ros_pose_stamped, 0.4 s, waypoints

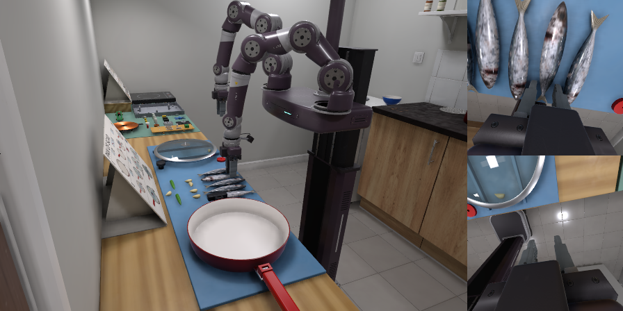R 218 -462 171, 0 1 -100, -1 -100 -1, 35. L 320 -47 35, 0 0 -100, -1 -100 0, 32. Base. Camera 730 982 577, -35 -85 -39, -93 37 2
right_pose: {position: {x: 0.2184, y: -0.4620, z: 0.1706}, orientation: {x: -1.000, y: 0.004, z: 0.002, w: 0.003}}
right_gripper: {position: 0.0347}
left_pose: {position: {x: 0.3205, y: -0.0472, z: 0.0350}, orientation: {x: -1.000, y: 0.005, z: 0.000, w: 0.002}}
left_gripper: {position: 0.0320}
base: {forward: 0.0000, left: 0.0000, turn_left: 0.000}

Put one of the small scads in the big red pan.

right_pose: {position: {x: 0.2185, y: -0.4622, z: 0.1704}, orientation: {x: -1.000, y: 0.004, z: 0.002, w: 0.003}}
left_pose: {position: {x: 0.3211, y: -0.0471, z: 0.0243}, orientation: {x: -1.000, y: 0.004, z: 0.001, w: -0.002}}
left_gripper: {position: 0.0140}
